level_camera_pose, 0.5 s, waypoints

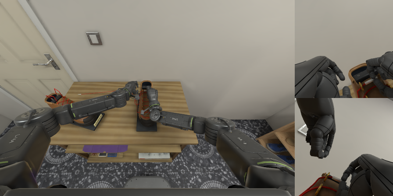R 1 526 505, -25 45 86, 1 -89 46, 0, tips 15 32 90, 16 44 91, 6 37 54, -8 35 48, -18 34 44. L -61 507 497, 39 82 43, 3 45 -89, 7, tips 14 -25 90, 15 -53 92, 5 -37 62, -8 -34 56, -18 -33 50. Base. Head 0 50. Camera 715, 0 77 64, 100 0 0
R500631376475545586501411546000t500500500i500500500m500500500r500500500l500500500 L485627374539582543503545411007t500500500i500500500m500500500r500500500l500500500 B500500500 E500500

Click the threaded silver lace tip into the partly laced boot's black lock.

R516617370517557580478423560000t500503498i501496498 L470604364556579526505528404007t500501500m500501499l500500499
